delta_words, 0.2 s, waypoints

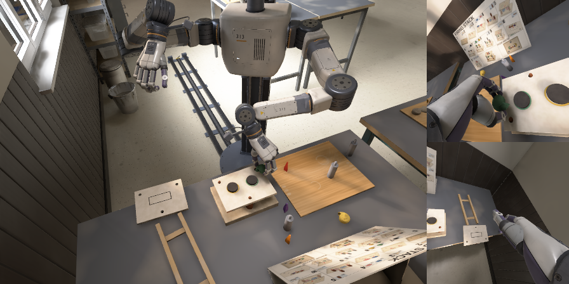R -208 436 706, 0 100 0, -38 0 -93, 0, tips 65 95 80, 23 81 105, 5 84 111, -13 79 106, -32 69 91. L 123 746 584, 0 100 1, -66 -1 75, 33, tips 14 -22 124, 24 -69 125, 6 -71 125, -10 -42 58, -22 -41 52. Base. Camera 878, -6 71 70, 100 8 0

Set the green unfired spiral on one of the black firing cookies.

R right 0t500501500i501500500m500500500r500500500l500500500 L left 17 up 4 near 11 ccw 10 close 15t500493499i499503499m500503499r500501500l501500500 B500500500
